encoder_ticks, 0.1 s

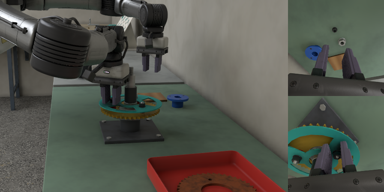R joints 74 46 -89 126 74 -84 13, 402 -158 110, 3 7 -100, -92 39 0, 21. L joints 87 21 -93 92 87 -86 -41, 534 45 162, 0 0 -100, -93 38 0, 30. Torso joints 371. Base. Camera 419 -1238 418, 7 96 -27, 100 -6 3
2890,2577,1035,3482,2889,1095,2191,21,3038,2291,989,3098,3039,1069,1580,30,371,0,0,2048

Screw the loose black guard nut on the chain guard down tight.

2890,2576,1035,3483,2889,1094,2194,8,3038,2291,989,3098,3039,1069,1580,30,371,0,0,2048
